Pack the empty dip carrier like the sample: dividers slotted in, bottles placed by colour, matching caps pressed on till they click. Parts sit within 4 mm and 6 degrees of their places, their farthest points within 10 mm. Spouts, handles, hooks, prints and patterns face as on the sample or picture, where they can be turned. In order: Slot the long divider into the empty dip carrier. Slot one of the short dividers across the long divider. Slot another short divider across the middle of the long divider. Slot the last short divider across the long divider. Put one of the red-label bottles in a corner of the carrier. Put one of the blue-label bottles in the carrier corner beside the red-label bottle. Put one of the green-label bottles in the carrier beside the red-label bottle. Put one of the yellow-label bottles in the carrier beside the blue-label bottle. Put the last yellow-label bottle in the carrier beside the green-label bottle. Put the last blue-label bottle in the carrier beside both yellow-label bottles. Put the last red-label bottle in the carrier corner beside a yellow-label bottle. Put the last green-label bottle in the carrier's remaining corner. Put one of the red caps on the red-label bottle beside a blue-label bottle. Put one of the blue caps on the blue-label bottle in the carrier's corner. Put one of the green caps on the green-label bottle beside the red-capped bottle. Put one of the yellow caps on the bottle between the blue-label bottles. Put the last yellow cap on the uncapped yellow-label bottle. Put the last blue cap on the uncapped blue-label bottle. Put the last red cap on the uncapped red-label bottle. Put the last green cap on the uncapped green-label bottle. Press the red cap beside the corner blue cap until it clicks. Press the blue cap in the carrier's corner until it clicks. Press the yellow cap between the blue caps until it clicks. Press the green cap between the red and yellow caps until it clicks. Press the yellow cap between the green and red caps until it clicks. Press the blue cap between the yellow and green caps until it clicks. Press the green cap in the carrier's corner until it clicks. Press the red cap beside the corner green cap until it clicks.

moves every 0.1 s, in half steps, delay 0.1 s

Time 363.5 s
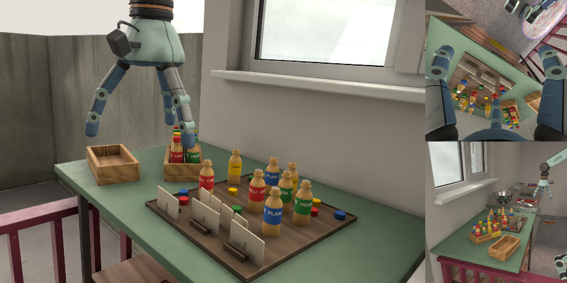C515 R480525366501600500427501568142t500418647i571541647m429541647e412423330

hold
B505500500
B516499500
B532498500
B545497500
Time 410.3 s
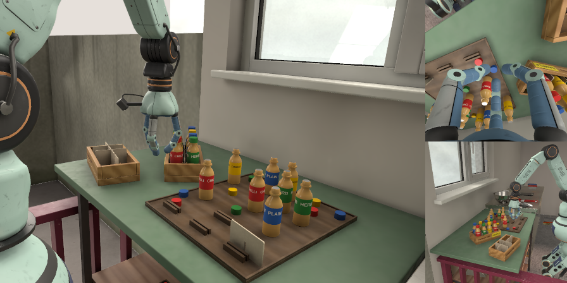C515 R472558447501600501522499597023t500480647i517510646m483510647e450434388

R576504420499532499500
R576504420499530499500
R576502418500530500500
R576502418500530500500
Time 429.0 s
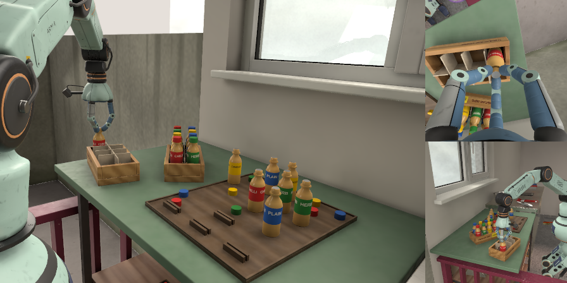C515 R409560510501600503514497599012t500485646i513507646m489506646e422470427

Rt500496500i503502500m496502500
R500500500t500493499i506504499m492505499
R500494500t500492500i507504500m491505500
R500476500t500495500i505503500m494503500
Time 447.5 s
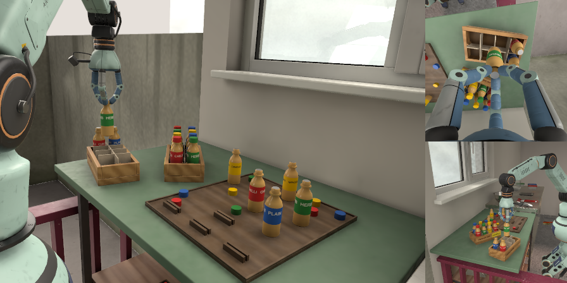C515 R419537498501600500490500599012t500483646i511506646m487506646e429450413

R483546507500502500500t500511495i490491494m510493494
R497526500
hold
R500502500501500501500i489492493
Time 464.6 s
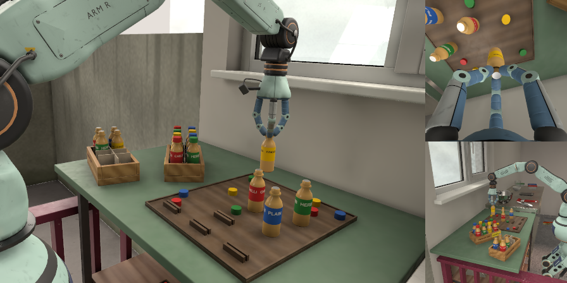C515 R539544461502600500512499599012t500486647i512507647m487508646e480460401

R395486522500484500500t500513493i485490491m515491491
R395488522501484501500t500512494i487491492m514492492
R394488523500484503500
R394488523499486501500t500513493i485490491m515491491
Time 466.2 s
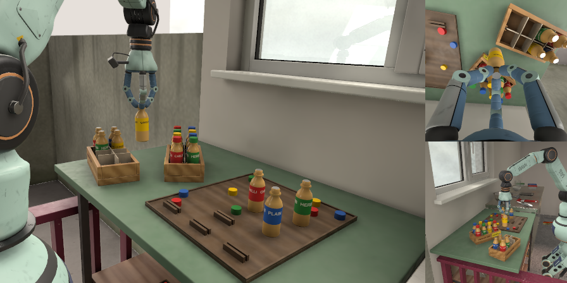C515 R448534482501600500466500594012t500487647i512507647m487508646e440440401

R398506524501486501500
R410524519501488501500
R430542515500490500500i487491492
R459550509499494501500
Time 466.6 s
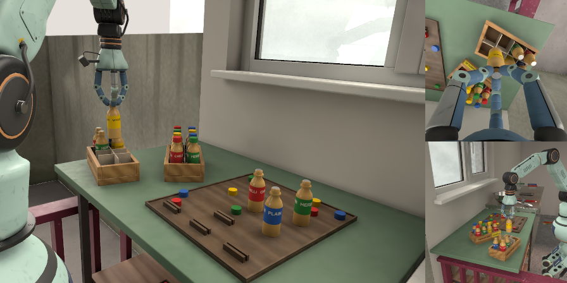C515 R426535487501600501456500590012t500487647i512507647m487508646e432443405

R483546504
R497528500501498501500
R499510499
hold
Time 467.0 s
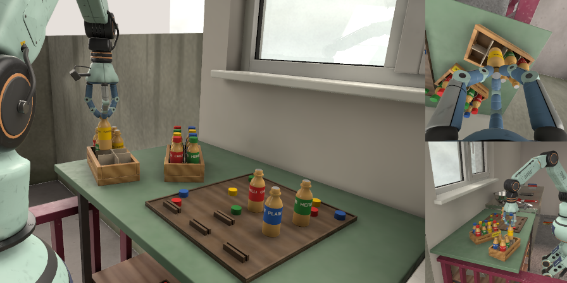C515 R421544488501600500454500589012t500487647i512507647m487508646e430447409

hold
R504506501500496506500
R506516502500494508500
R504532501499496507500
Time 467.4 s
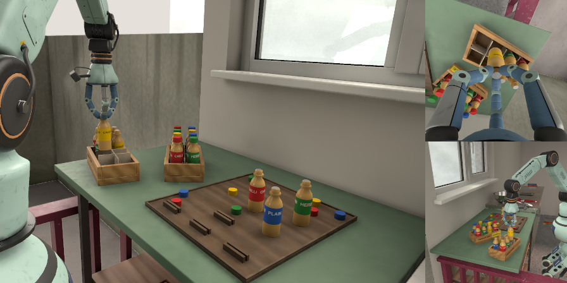C515 R421545488499600501452499588012t500487647i512507647m487508646e430447409

R500546500
R499554499
R500554500
R500542500
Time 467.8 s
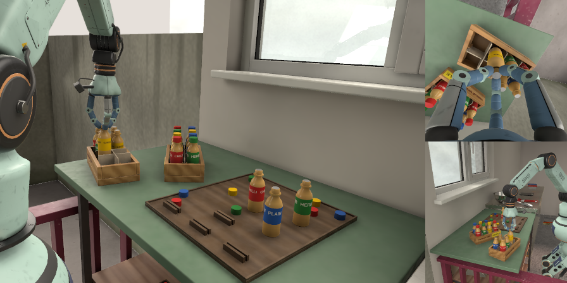C515 R421554488496600500451498587012t500487647i512507647m487508646e431450413

R500526500
R500512500
hold
Rt500513493i484491491m515491491
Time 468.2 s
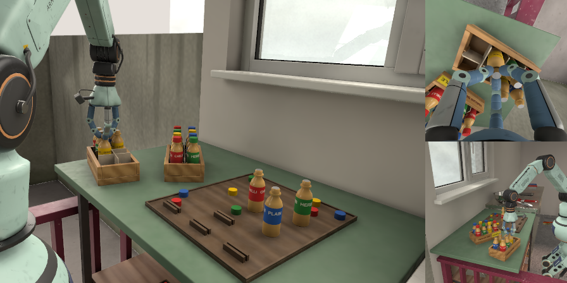C515 R421560488496600500451498587012t500487647i513507647m487508646e431452415

Rt500515492i483490490m517490490
Rt500512494i486492492m514492492
Rt500504498i495497498m505497498
Rt500499500i501500500m499501500
Rt500497500i503502500m497502500
R500502500t500495500i504503500m495503500
R500498500t500490500i507504500m492504500
R500492500t500490500m494503500
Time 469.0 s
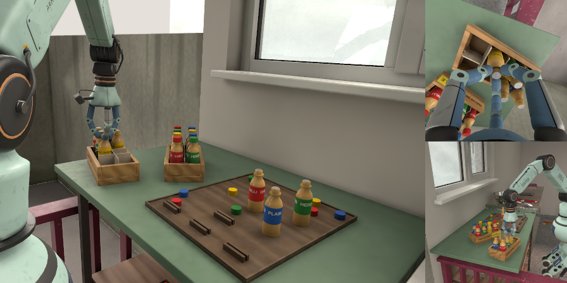C515 R421561488496600500451498587018t500484647i515509647m485509646e431452415

R501476501t500494500i504502500m497501501
R503460500t500499500i501501500
R512444492500502500500t500502500m501500500
R527436481500508500500
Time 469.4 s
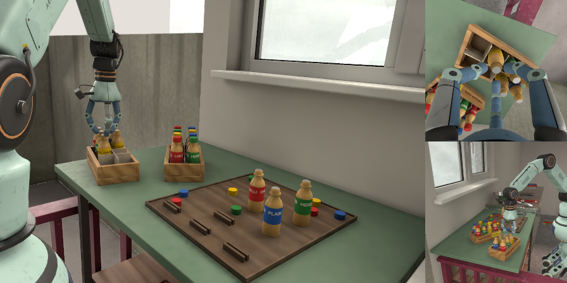C515 R421556488496600500451498587032t500475647i520512647m479512647e431450413

R552444466500514500500
R572458452499520499500
R586476443499524499500
R590490441499526499500
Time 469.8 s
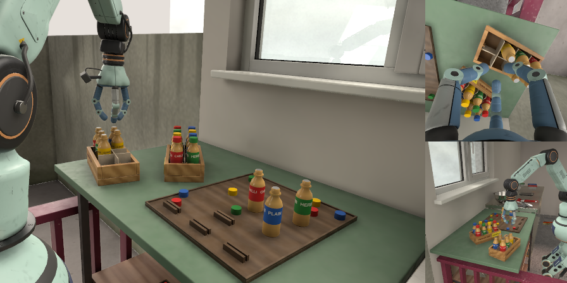C515 R431544481497600501459498591030t500477647i520512647m480512646e436442404

R592498442499526499500
R592502442499526499500
R591502439497526497500
R591502439497526497500
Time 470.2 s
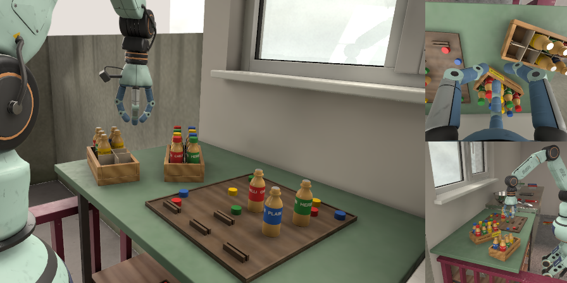C515 R451543468497600501478498598030t500477647i520512647m480512646e443436394

R590502441499526499500
R593502441499526499500
R592502442499526499500
R590502441499526499500
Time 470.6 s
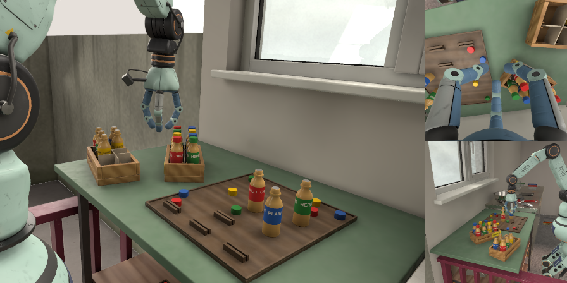C515 R471544455498600501498499600030t500477647i520512647m480512646e448433386

R591502439497526497500
R591502439498526496500
R592502442500526497500
R590500444499526499500
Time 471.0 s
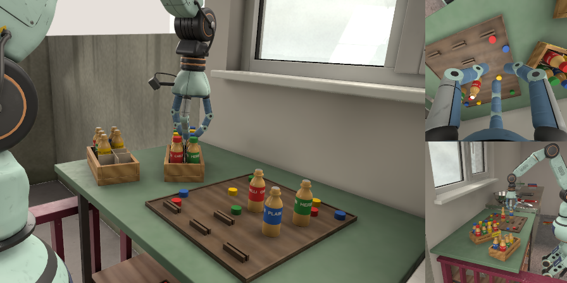C515 R491544442499600501518500598030t500477647i520512647m480512646e454432381

R592502442499526499500
R593502441500526497500
R591502439500526497500
R590504441499526499500
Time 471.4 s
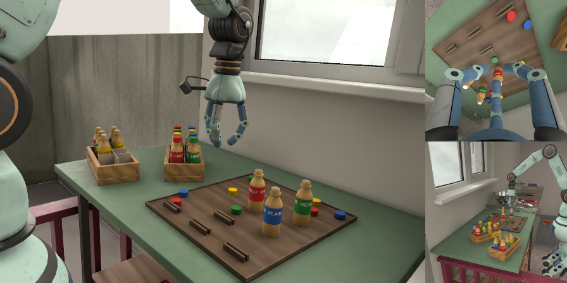C515 R511544429499600501536499593030t500477647i520512647m480512646e460433378

R589512442499526499500
R589520442499524499500
R576536450498520496500
R561552461500518497500
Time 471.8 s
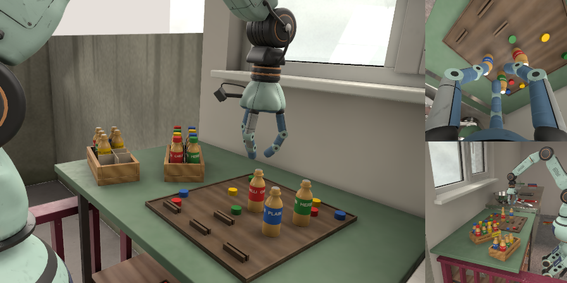C515 R531547416499600501553500584030t500477647i520512647m480512646e470437377

R537556477499512499500
R516550491
R503530497
hold
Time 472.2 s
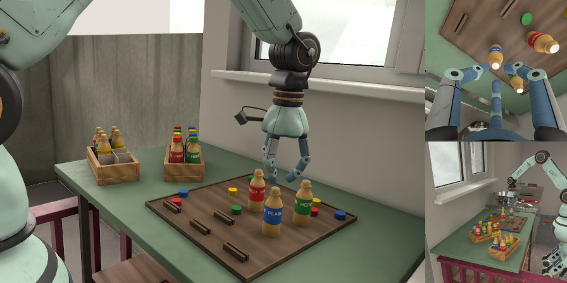C515 R540558410500600500561500579030t500477647i520512647m480512646e478443378

hold
hold
R500514500501500499500t500505500i495497500m504497500
R500526500
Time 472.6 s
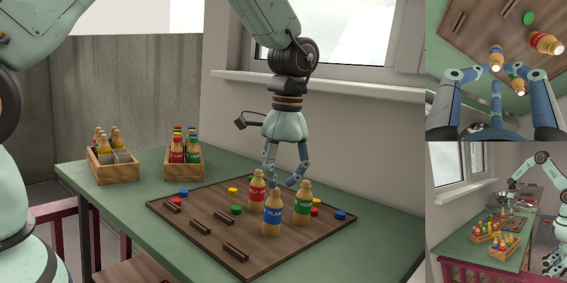C515 R540559410500600500561500579030t500477647i520512647m480512646e479443378

R499526499t500505500i495497500
R500518500t500505500i495497500m504497500
R500510500t500505500i495497500m504498500
Rt500501500i499499500m504498500
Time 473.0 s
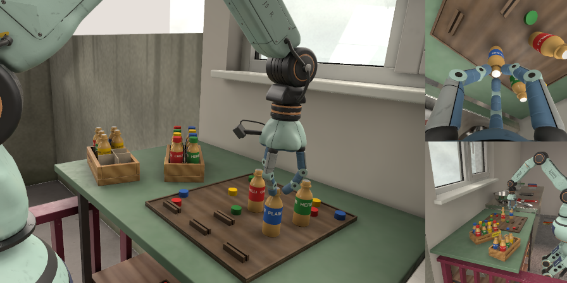C515 R540564410501600500561499579019t500483647i515509647m484509647e481445379

Rm504498500
Rt500502499i498498499m501500500
Rt500508497i490494495m507496496
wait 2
R500500500t500507497m507496496
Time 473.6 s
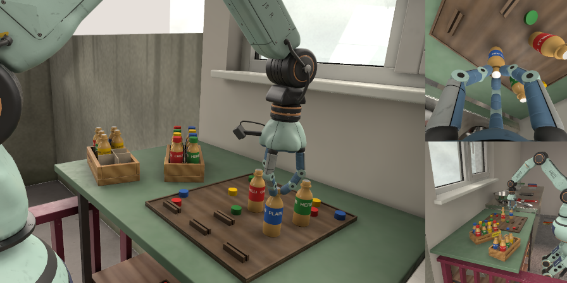C515 R540564410501600501561499579013t500485647i512508646m488507646e481445379

R499482501t500508497i491494496m508495496
R496458504t500509496i490493495m509494495
R482434514500496500500t500510495i489492494m510494494
R466424526500492500500t500511495i488492493m511493494
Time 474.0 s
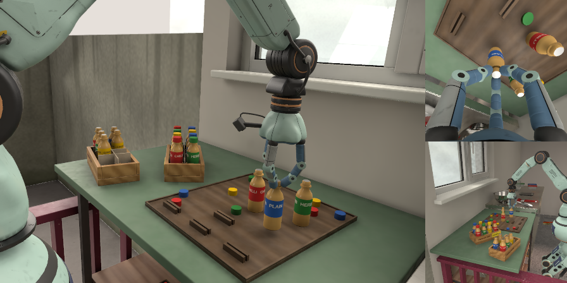C515 R539558410501600501560499580013t500485647i512508647m488507646e479443378

R447434541500486500500i487491493m512493493
R431450554500482500500t500512494i486490492m513492492
R421466561499480501500t500513494i485490491m514492492
R420478563499480501500t500514493i484489490m515491491
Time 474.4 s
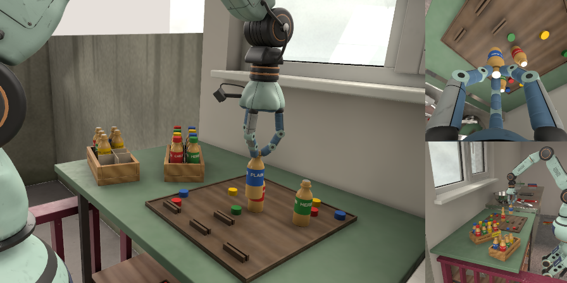C515 R527545420502600501551499586012t500485647i512508647m488506646e468436377

R419486564500480500500t500515492i483489489m516491490
R419488564501480501500t500514493i484489490m515492491
R417488563501480501500t500512494i486490492m513493493
R417488563500480500500t500513493i484489490m515492491
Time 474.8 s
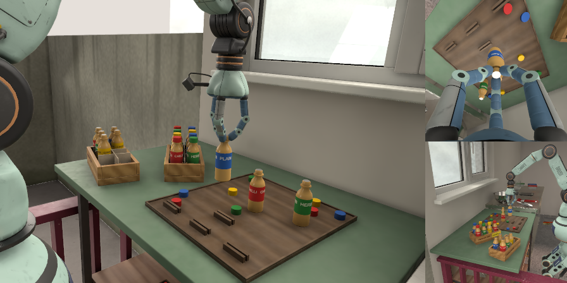C515 R509542434501600500538499593012t500486647i512508647m488507646e459433379

R420488563499480501500t500515493i482488489m517490490
R420488563500480503500t500511494i487491492m512493493
R419488564501480501500t500512494i486490491m513493492
R417488566501480501500t500513493i484489490m515492491
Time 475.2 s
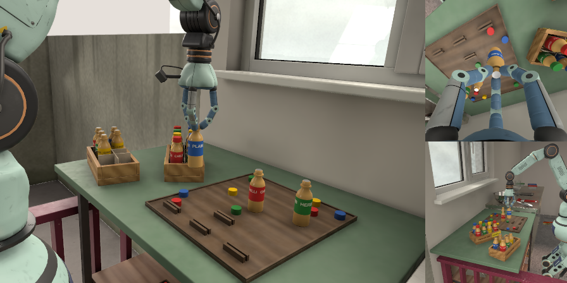C515 R491539448501600500523500597012t500485647i512508647m488506646e454433383

R419488564501480501500t500511495i487490492m512493493
R417490563501480501500t500513494i485489491m514492492
R420488563500480500500t500511494i487491492m512493493
R419488564499480501500t500513494i485490491m514492492
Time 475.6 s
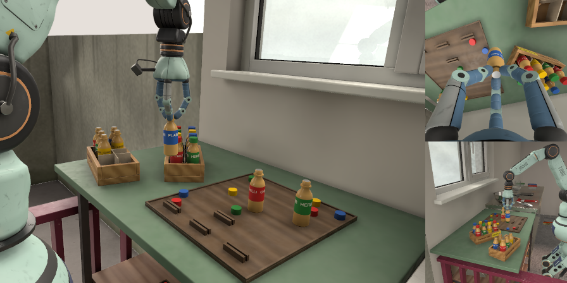C515 R473537462502600501509499600012t500485647i512508647m488506646e449434388

R419490564500480503500t500511494i487491492m512493493
R417488563501480501500t500512494i486490492m513493492
R417488563501478501500
R417492563501478501500i487491492m512493493
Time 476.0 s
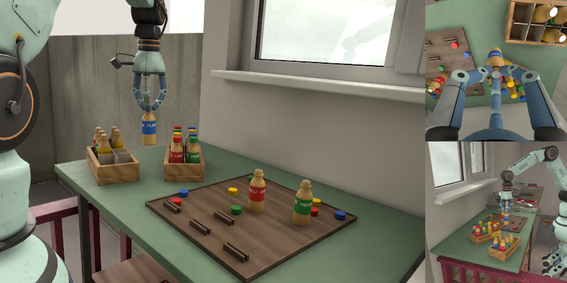C515 R455534476501600500493500600012t500485647i512508647m488506646e444438396

R419500564500480500500i486490491m513493492
R421508561500482500500
R432526555501484501500i487490492m512493493
R448542540501486501500
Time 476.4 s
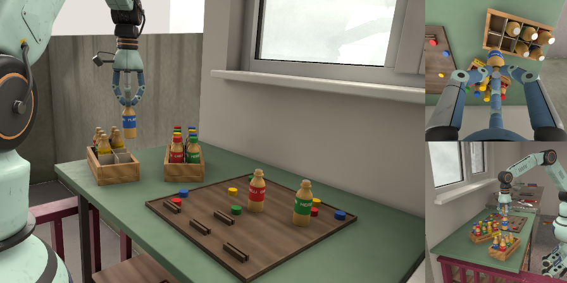C515 R438535490501600500478500598012t500485647i512508647m488506646e437444406

R469548523t500513494i485490491m514492492
R488546511t500511494i487491492m512493493
R497528503501498501500
hold
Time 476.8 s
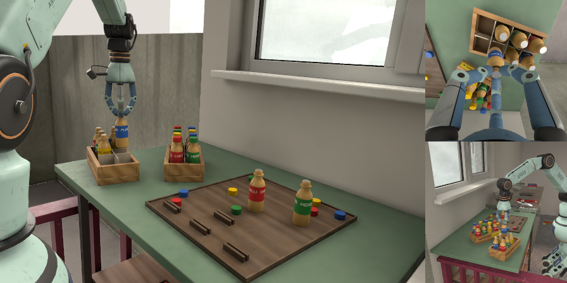C515 R432544495501600500474500596012t500485646i512508647m488506646e434450413

R501500499500500500500
hold
R500500500
R500506500502500504500
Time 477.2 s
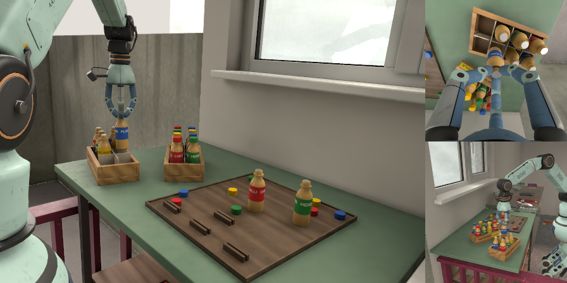C515 R432545494501600500473500596012t500485646i512508647m488506646e434451413

R501514499503498508500
R501530499
R500542500
R500554500
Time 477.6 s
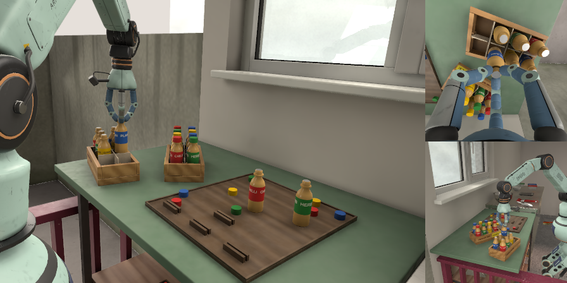C515 R432549494497600502472497596012t500485646i512508647m488506646e435451414

R500556500
R500542500
R500526500
R500512500
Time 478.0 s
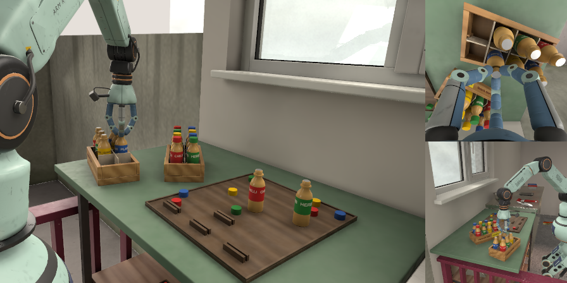C515 R432560495497600502472498596012t500485646i512508647m488506646e435455417

hold
hold
Ri488490493
Rt500509496i491493495m509495495
R500502500t500503499i497497499m503498499
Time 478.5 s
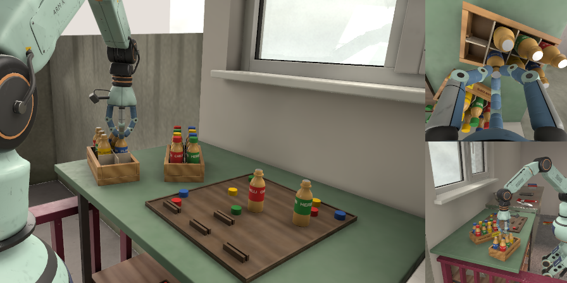C515 R432560494497600502472497596012t500485646i512507647m488506646e435456418

Rt500499500i501501500m499501500
Rt500497500i503502500m497502500
Rt500495500i504503500m496503500
R500500500t500492500i507504500m493505500
R500492500t500492500i506503500
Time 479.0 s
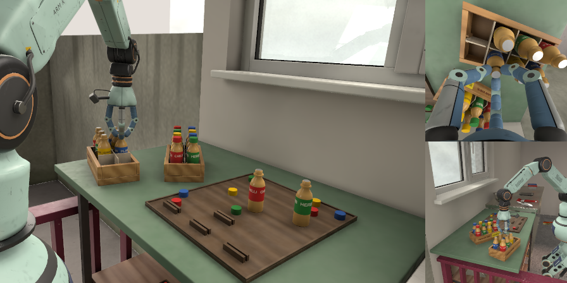C515 R432561494497600502472497596018t500482647i515509647m486508646e435456418

R500476500t500497500i503502500
R501460499i501500500
R511444494
R526438486t500501500
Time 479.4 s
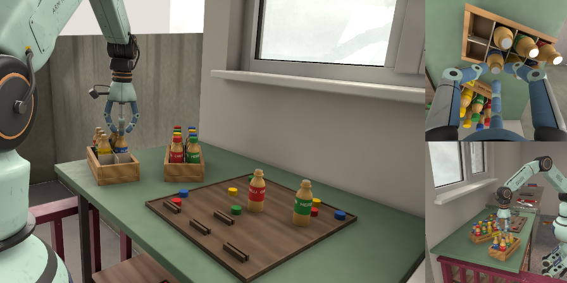C515 R433554494497600502472497596031t500476647i520512647m480512646e436452415

R552444471
R577458459500502500500
R591476452
R593490449499502499500
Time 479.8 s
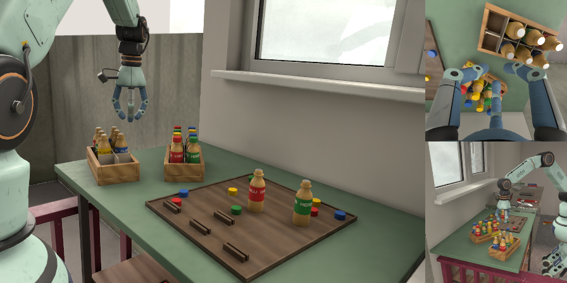C515 R443544488497600502473497596030t500477647i520512647m480512646e440446408

R595498448
R595502448497502497500
R593502449
R595502448499502499500
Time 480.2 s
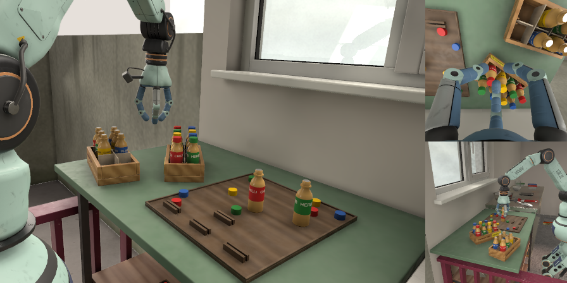C515 R463543477498600502474498597030t500477647i520512647m480512646e447442401

R595502448
R595502448500502497500
R595502448500502497500
R593502449
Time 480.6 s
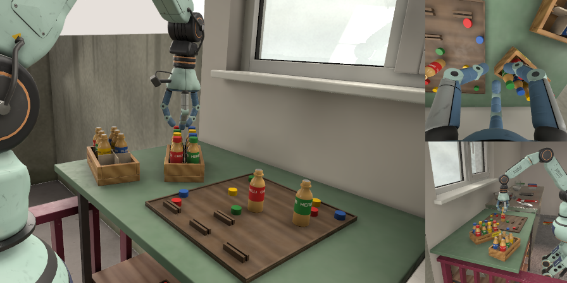C515 R484544465498600501475498597030t500477647i520512647m480512646e454440395

R593502449499502499500
R595502448
R593504449498502496500
R593506449
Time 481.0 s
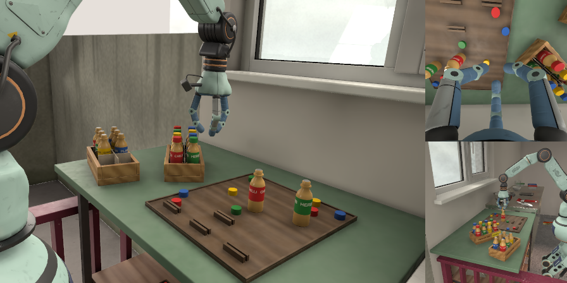C515 R504544454499600501476499597030t500477647i520512647m480512646e462440391

R592510448499502499500
R591520449499502499500
R580538456500502497500
R562552467500502497500
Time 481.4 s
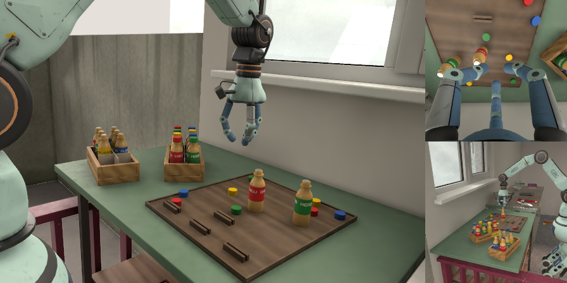C515 R525547442500600500478500598030t500477647i520512647m480512646e470443389

R537554479
R516550491
R504530498
hold
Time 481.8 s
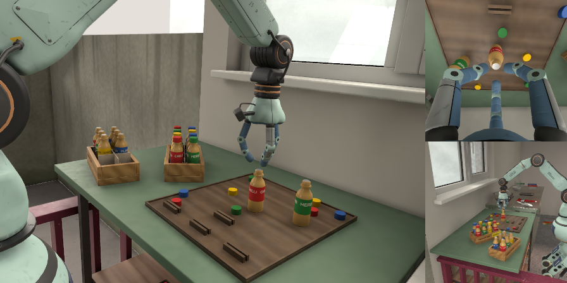C515 R534558437500600500479500598030t500477647i520512647m480512646e477449390

R499500499
hold
hold
hold
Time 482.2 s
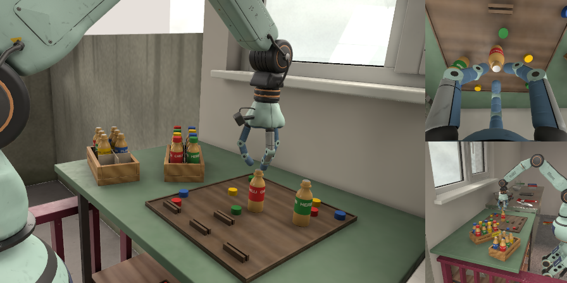C515 R534559437501600500479500598030t500477647i520512647m480512646e478449390

R501514501t500505500i495497500m503498501
R500528503
R500528503t500505500i495497500m504498500
R500518500t500505500i495497500m505497500
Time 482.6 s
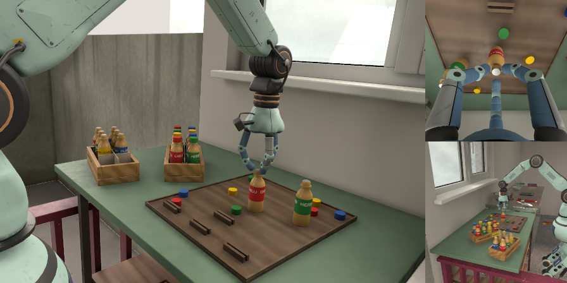C515 R534563438501600500479500598023t500481647i516509647m482511647e479451391

R500510500t500505500i495497500m505497500
R500504500t500501500i499499500m505497500
Rm505497499
Rt500499499m505497499
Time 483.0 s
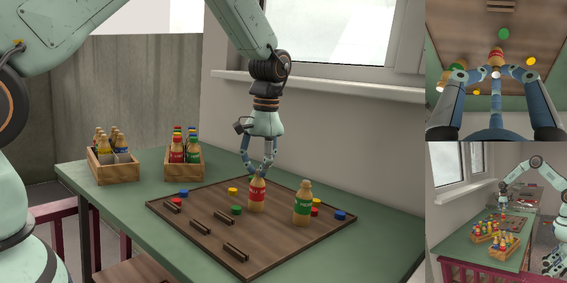C515 R534564438501600500479500598016t500483647i514509647m487508647e479452392

Rt500505498i493496497m505497498
Rt500508497i490495495m507496496
hold
R500500500i491495496
R500482500t500508497i492494496m506496497
R496458502i491494495m507495496
